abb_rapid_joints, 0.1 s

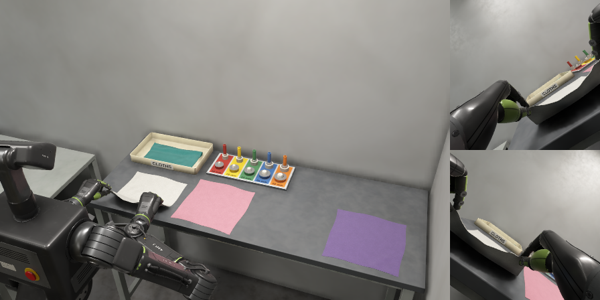R joints 26 44 -65 132 -40 -66 78, 460 -102 70, 75 11 -65, 64 10 76, 0, tips 14 44 125, 16 57 127, 6 45 63, -10 43 56, -22 42 51. L joints 33 45 -72 132 -40 -72 83, 462 105 70, 76 -9 -65, -64 7 -76, 0, tips 15 -44 125, 16 -58 127, 6 -45 63, -10 -43 56, -22 -42 51. Torso joints 390. Base. Camera -594 -854 1172, 76 32 -57, 36 -93 -5
T_ROB_R: MoveAbsJ [26.2,43.7,-64.7,132.2,-39.6,-66.2,78.0], vmax, fine, tool0;
T_ROB_R: g_MoveTo 0.0;
T_ROB_R: Set_thumb [14.1,44.2,125.2];
T_ROB_R: Set_index [15.7,56.8,126.7];
T_ROB_R: Set_middle [6.3,45.2,63.2];
T_ROB_R: Set_ring [-10.1,42.8,55.7];
T_ROB_R: Set_little [-21.8,41.7,50.8];
T_ROB_L: MoveAbsJ [32.6,44.6,-71.9,131.9,-40.0,-71.9,82.9], vmax, fine, tool0;
T_ROB_L: g_MoveTo 0.0;
T_ROB_L: Set_thumb [14.9,-44.0,125.1];
T_ROB_L: Set_index [15.8,-57.9,126.7];
T_ROB_L: Set_middle [6.4,-44.7,63.4];
T_ROB_L: Set_ring [-10.4,-43.3,55.7];
T_ROB_L: Set_little [-21.7,-41.8,51.1];
Set_torso [390.2];
Set_base [0.0,0.0,0.0];

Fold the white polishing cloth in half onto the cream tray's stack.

T_ROB_R: MoveAbsJ [29.0,43.5,-63.5,132.6,-34.0,-67.0,75.6], vmax, fine, tool0;
T_ROB_R: g_MoveTo 0.1;
T_ROB_R: Set_thumb [16.2,62.5,118.6];
T_ROB_R: Set_index [18.9,38.0,119.7];
T_ROB_R: Set_middle [6.3,45.1,62.8];
T_ROB_R: Set_ring [-10.3,43.1,55.4];
T_ROB_R: Set_little [-21.4,41.7,50.8];
T_ROB_L: MoveAbsJ [36.2,44.5,-71.8,132.2,-34.6,-72.9,81.1], vmax, fine, tool0;
T_ROB_L: g_MoveTo 0.2;
T_ROB_L: Set_thumb [16.9,-62.5,118.2];
T_ROB_L: Set_index [19.0,-38.7,119.7];
T_ROB_L: Set_middle [6.3,-44.6,63.2];
T_ROB_L: Set_ring [-10.6,-43.7,55.4];
T_ROB_L: Set_little [-21.3,-41.8,51.2];
